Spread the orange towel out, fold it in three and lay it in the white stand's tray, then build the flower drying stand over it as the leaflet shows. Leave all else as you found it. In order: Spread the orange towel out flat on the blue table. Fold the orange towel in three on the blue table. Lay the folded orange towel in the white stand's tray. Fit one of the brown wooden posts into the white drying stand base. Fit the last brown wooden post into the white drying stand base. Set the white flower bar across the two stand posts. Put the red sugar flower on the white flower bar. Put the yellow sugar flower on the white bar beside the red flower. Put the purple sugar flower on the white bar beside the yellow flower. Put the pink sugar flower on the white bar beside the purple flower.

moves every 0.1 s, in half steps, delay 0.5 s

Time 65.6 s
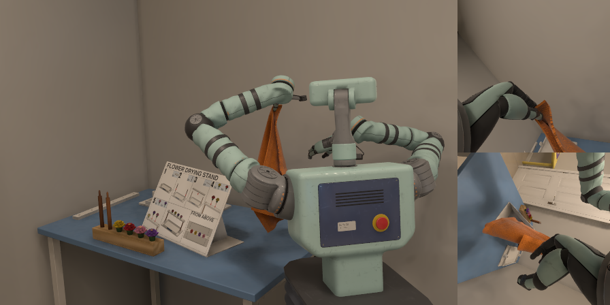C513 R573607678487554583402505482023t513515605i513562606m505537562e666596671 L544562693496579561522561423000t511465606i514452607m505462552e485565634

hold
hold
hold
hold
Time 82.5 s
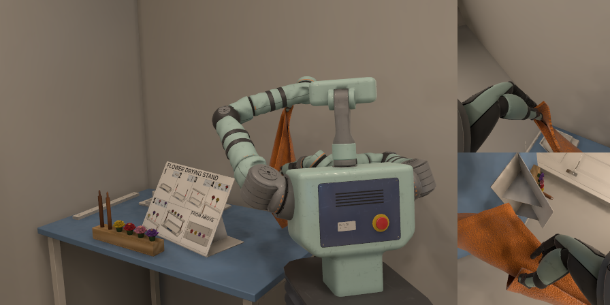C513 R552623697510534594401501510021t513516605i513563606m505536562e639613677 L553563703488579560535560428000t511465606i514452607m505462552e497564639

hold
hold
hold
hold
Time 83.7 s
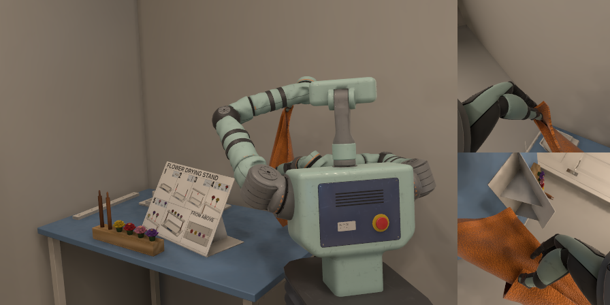C513 R550624699510534594401501510021t513516605i513563606m505536562e638613677 L553563703488579560535560428000t511465606i514452607m505462552e497564639

hold
hold
hold
hold
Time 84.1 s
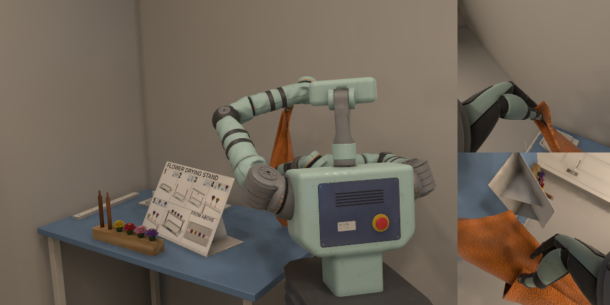C513 R550624699510534594401501510021t513516605i513563606m505536562e638613677 L553563703488579560535560428000t511465606i514452607m505462552e497564639

hold
hold
hold
hold
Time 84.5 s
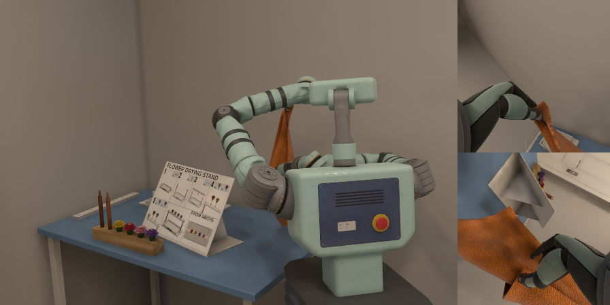C513 R550624699510534594401501510021t513516605i513563606m505536562e638613677 L553563703488579560535560428000t511465606i514452607m505462552e497564639

hold
hold
hold
hold
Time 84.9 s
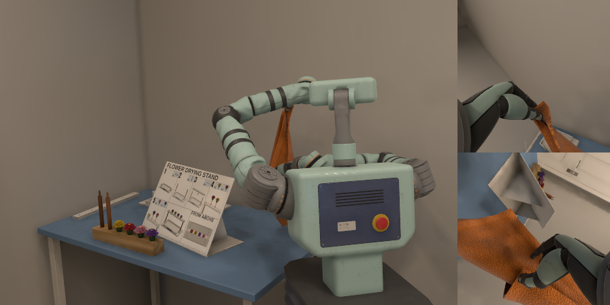C513 R550624699510534594401501510021t513516605i513563606m505536562e638613677 L553563703488579560535560428000t511465606i514452607m505462552e497564639

hold
hold
hold
hold
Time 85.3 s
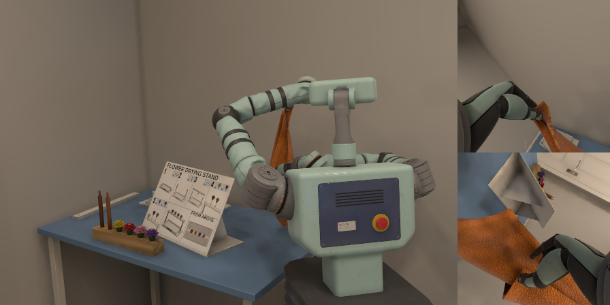C513 R550624699510534594401501510021t513516605i513563606m505536562e638613677 L553563703488579560535560428000t511465606i514452607m505462552e497564639

hold
hold
hold
hold
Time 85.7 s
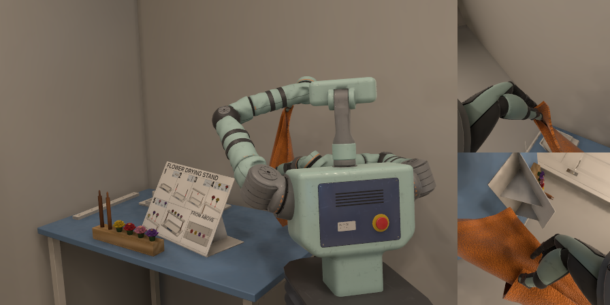C513 R550624699510534594401501510021t513516605i513563606m505536562e638613677 L553563703488579560535560428000t511465606i514452607m505462552e497564639

hold
hold
hold
hold
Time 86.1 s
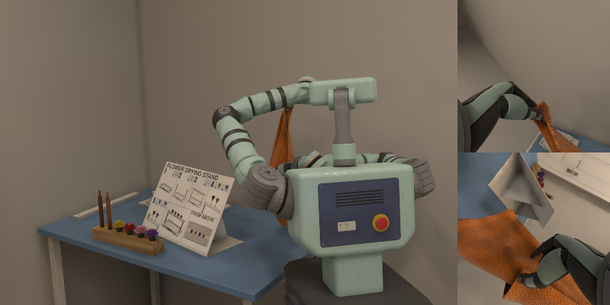C513 R550624699510534594401501510021t513516605i513563606m505536562e638613677 L553563703488579560535560428000t511465606i514452607m505462552e497564639

hold
hold
hold
hold
hold
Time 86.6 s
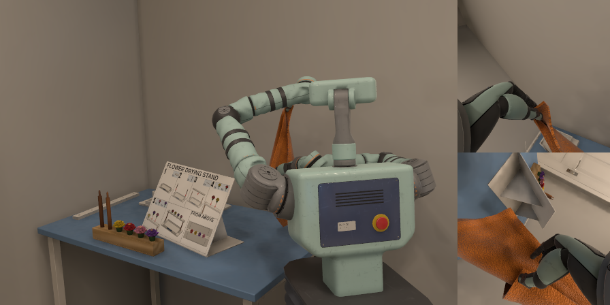C513 R550624699510534594401501510021t513516605i513563606m505536562e638613677 L553563703488579560535560428000t511465606i514452607m505462552e497564639

hold
R500496498502504500500t500499500i500501500
R500494498502510498500t500498500i500502500
R502494498501516494500
R504494498501520490500
R508494503503524490500
R511492507503526490500
R519492514501524490500
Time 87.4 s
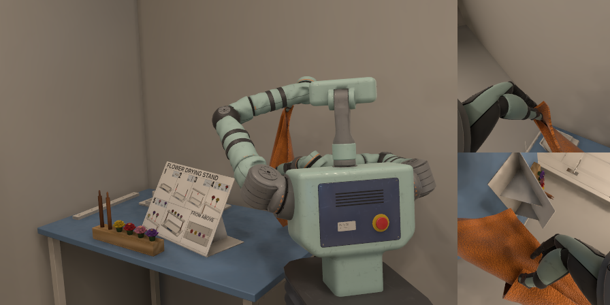C513 R550624699512533594401501512022t513515605i513563606m505536562e636613677 L553563703488579560535560428000t511465606i514452607m505462552e497564639

R524494519501522492500
R522496517500516496500e498498500
R515496512500510496500
hold
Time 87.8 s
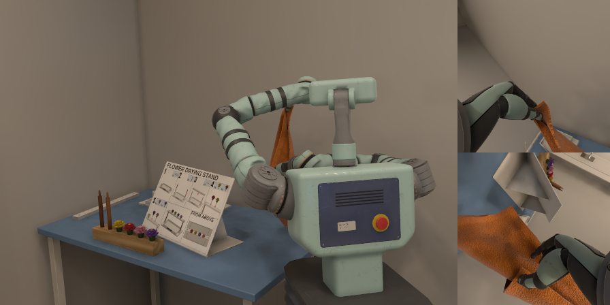C513 R552623700529530591404507528024t513514605i513564606m505536562e629615677 L553563703488579560535560428000t511465606i514452607m505462552e497564639

R502496498
hold
hold
hold
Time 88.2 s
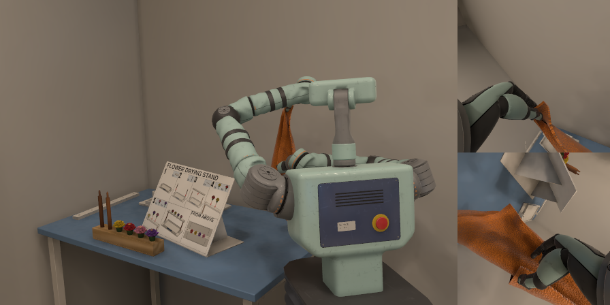C513 R557622704543528586410512542024t513514605i513564606m505536562e627615677 L553563703488579560535560428000t511465606i514452607m505462552e497564639

hold
hold
hold
hold
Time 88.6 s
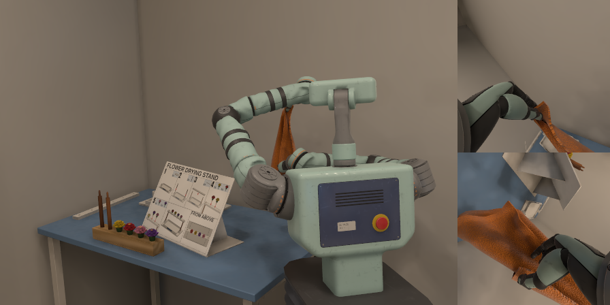C513 R557622704545528585410513543024t513514605i513564606m505536562e627615677 L553563703488579560535560428000t511465606i514452607m505462552e497564639

hold
hold
hold
hold
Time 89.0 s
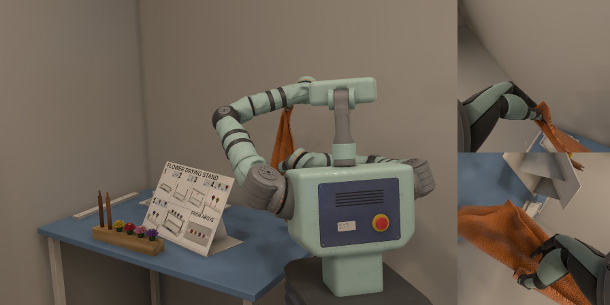C513 R557622704545528585410513543024t513514605i513564606m505536562e627615677 L553563703488579560535560428000t511465606i514452607m505462552e497564639

hold
hold
hold
hold
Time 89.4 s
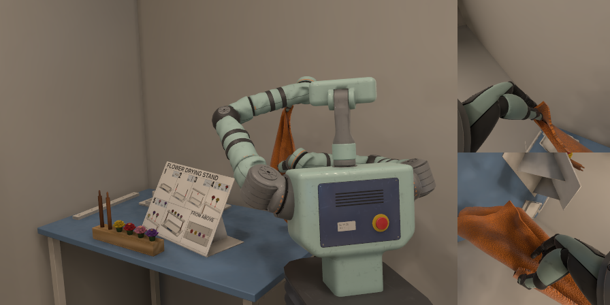C513 R557622704545528585410513543024t513514605i513564606m505536562e627615677 L553563703488579560535560428000t511465606i514452607m505462552e497564639

hold
hold
hold
hold
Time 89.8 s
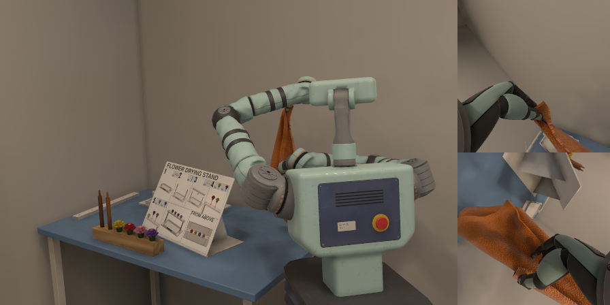C513 R557622704545528585410513543024t513514605i513564606m505536562e627615677 L553563703488579560535560428000t511465606i514452607m505462552e497564639

hold
hold
hold
hold
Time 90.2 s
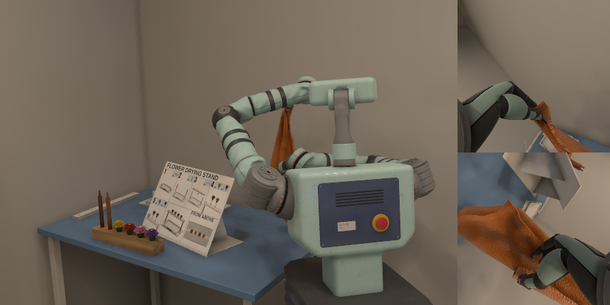C513 R557622704545528585410513543024t513514605i513564606m505536562e627615677 L553563703488579560535560428000t511465606i514452607m505462552e497564639

hold
hold
hold
R504496500t500504500i500497500
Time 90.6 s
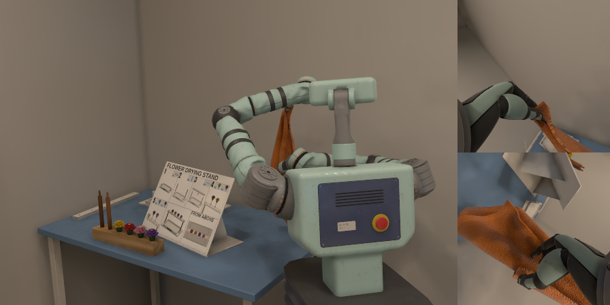C513 R557622704545528585410513543024t513514605i513564606m505536562e627615677 L553563703488579560535560428000t511465606i514452607m505462552e497564639

R508496503500502500500t500506500i500495500
R511494505500504500500
R517494508t500505500i500495500
R519494510502504500500t500505499i500494499
R519492510t501516496i502484496m500500498
R513494508500502498500t502525491i503476491m500500497
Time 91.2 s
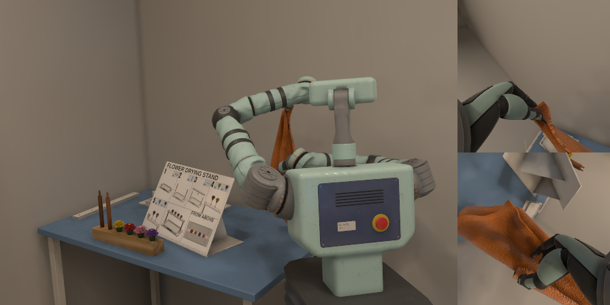C513 R558622705545528585411513543022t513515605i513563606m505536562e628615677 L553563703488579560535560428000t511465606i514452607m505462552e497564639

R508496503t501520493i502482493
R504496500t500510497i501491497m500500497
Rt500505499i501495499m500500497
Rt500502500i500497500
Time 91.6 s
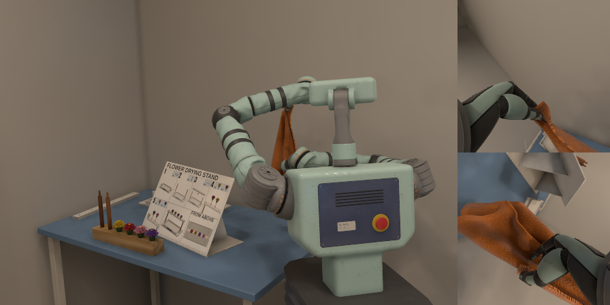C513 R561621707547527584412513545012t513522604i513557605m505536562e631615677 L553563703488579560535560428000t511465606i514452607m505462552e497564639

Rt500501500i500498500m500500497
Rt500500501i500499500
Ri500500501m500501498
Rt500500501i500501500m500501500
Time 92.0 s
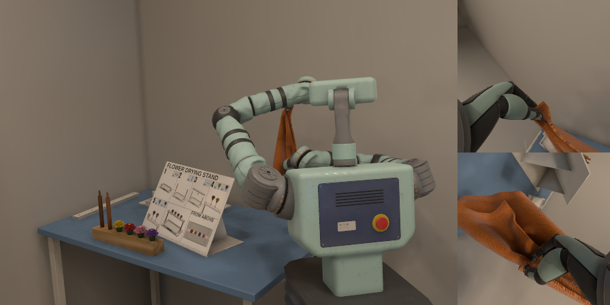C513 R563621708548527584412513546000t513531602i514549603m505536559e632614677 L553563703488579560535560428000t511465606i514452607m505462552e497564639

Rm500500502
Ri500499500m500500503
Rm500500503
Ri500499501m500500503
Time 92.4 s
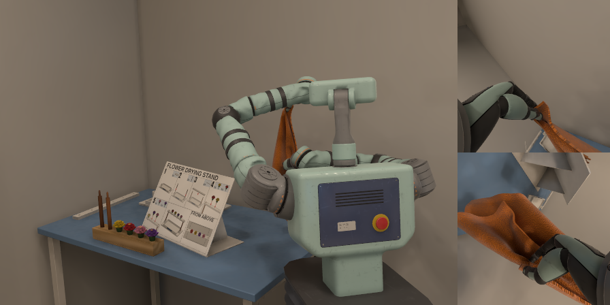C513 R563621708548527584412513546002t513529604i513549604m505536556e632614677 L553563703488579560535560428000t511465606i514452607m505462552e497564639

hold
Rm500500502
Ri500499500
Rm500500501
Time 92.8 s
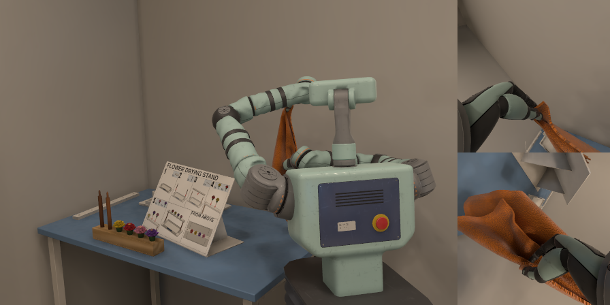C513 R563621708548527584412513546003t513528604i513551605m505537557e632614677 L553563703488579560535560428000t511465606i514452607m505462552e497564639

Rm500500501
hold
hold
hold
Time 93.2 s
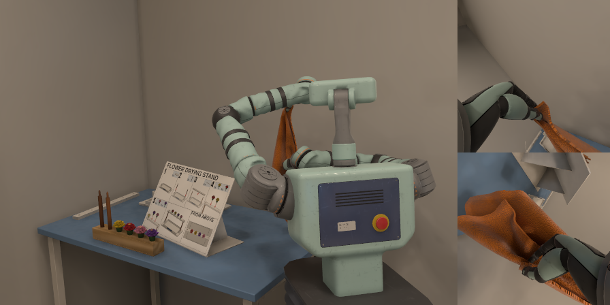C513 R563621708548527584412513546003t513528605i513550606m505537560e632614677 L553563703488579560535560428000t511465606i514452607m505462552e497564639

hold
hold
hold
hold
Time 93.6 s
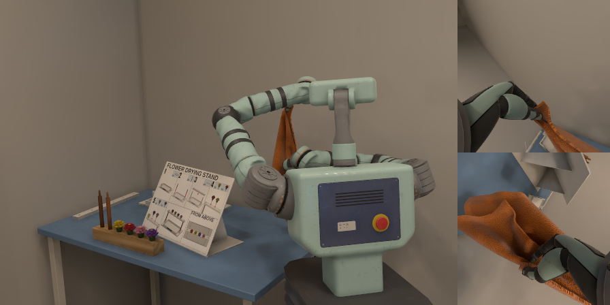C513 R563621708548527584412513546003t513528605i513550606m505537561e632614677 L553563703488579560535560428000t511465606i514452607m505462552e497564639

hold
hold
hold
hold
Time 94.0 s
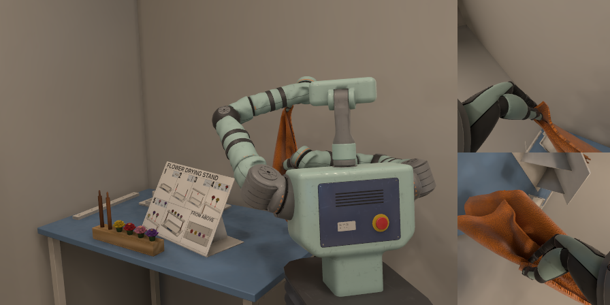C513 R563621708548527584412513546003t513528605i513550606m505537561e632614677 L553563703488579560535560428000t511465606i514452607m505462552e497564639

hold
hold
hold
hold
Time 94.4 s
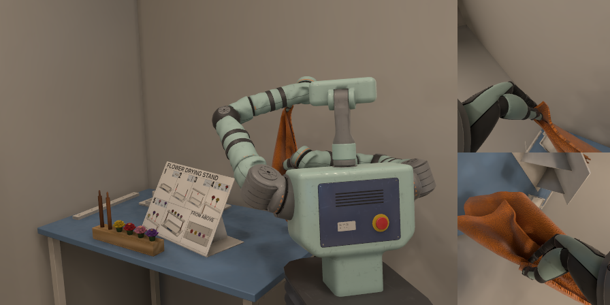C513 R563621708548527584412513546003t513528605i513550606m505537561e632614677 L553563703488579560535560428000t511465606i514452607m505462552e497564639

hold
R499498494
R497500492t500498500i500502500m500500501
R493502489t500492500i500508500
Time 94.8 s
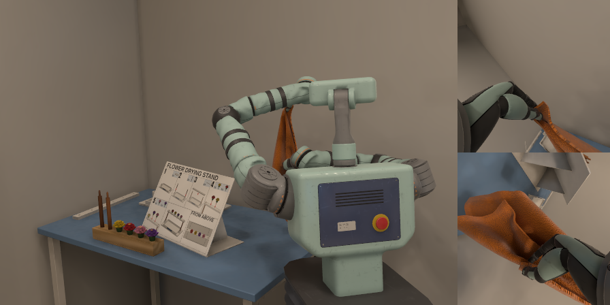C513 R563621708548527584412513546003t513528605i513550606m505537561e632614677 L553563703488579560535560428000t511465606i514452607m505462552e497564639

R491502489t500488500i500512500m500500501
R491502487t500489500i500512500
R491502487500498502500
R493502487
R496500485i499501500
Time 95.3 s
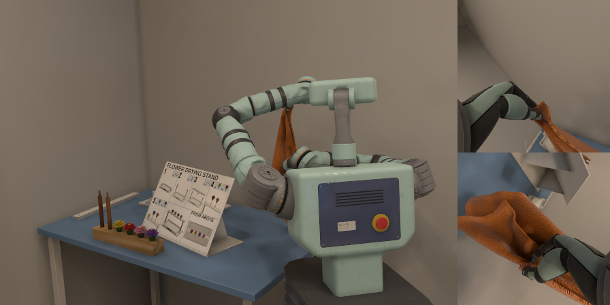C513 R562622707548527584412513546006t513526605i513552606m505537562e631615677 L553563703488579560535560428000t511465606i514452607m505462552e497564639

R502494482500498500500
R510488479
R519484476500498500500e514498502
R525484473500496502500e518498500
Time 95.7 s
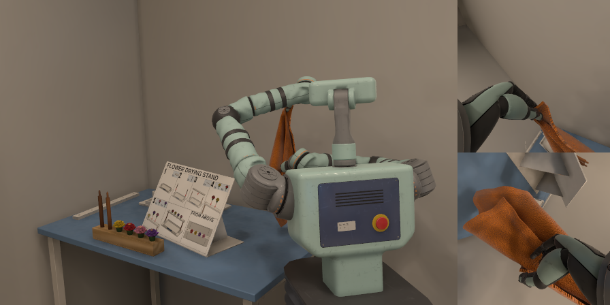C513 R560623705547528584412513545022t513516605i513564606m505537562e629617677 L553563703488579560535560428000t511465606i514452607m505462552e497564639

R529484473e520504500
R529488477
R524492483500500500500
R516494486
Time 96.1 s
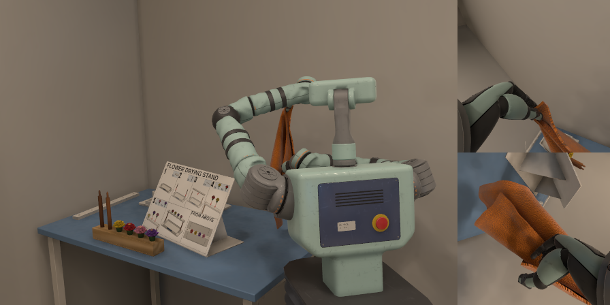C513 R562621701545528585411513543023t513515605i512564606m505537562e630617677 L553563703488579560535560428000t511465606i514452607m505462552e497564639

R507496491
hold
R500496496
hold
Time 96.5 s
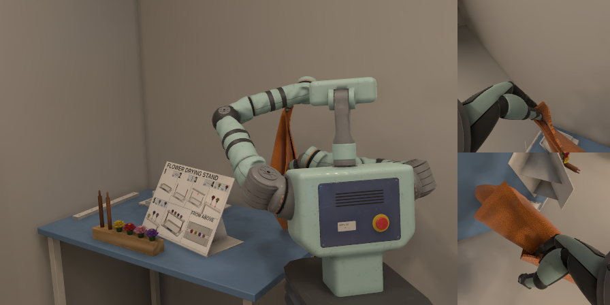C513 R568619697543528585410512542023t513515605i512564606m505537562e634619677 L553563703488579560535560428000t511465606i514452607m505462552e497564639

hold
hold
hold
hold
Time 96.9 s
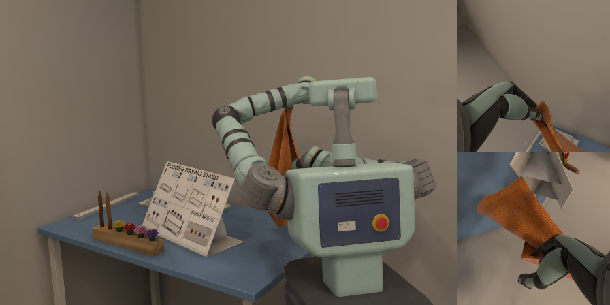C513 R569619696544528585410512542023t513515605i512564606m505537562e635620676 L553563703488579560535560428000t511465606i514452607m505462552e497564639

R501496494
hold
hold
hold
